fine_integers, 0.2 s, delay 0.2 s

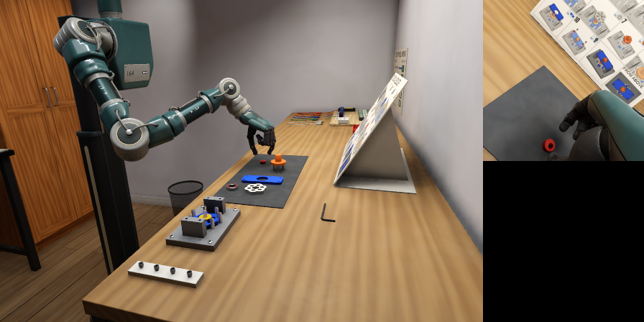R 542 38 47, 0 1 -100, 98 20 0, 18, tips 15 23 124, 15 69 125, 6 44 74, -10 40 66, -21 39 60. Base. Camera 832 -896 318, -35 89 -30, 94 35 -6
54191,3838,4683,-19772,-24334,-36,1808,1533,2343,12442,1546,6935,12511,632,4367,7445,-1002,3999,6633,-2125,3926,5984,0,0,0

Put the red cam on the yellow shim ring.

54201,3865,3579,-19659,-24481,112,1789,1544,2333,12441,1536,6934,12507,626,4373,7486,-1062,4001,6593,-2088,3926,6016,-16,-20,2
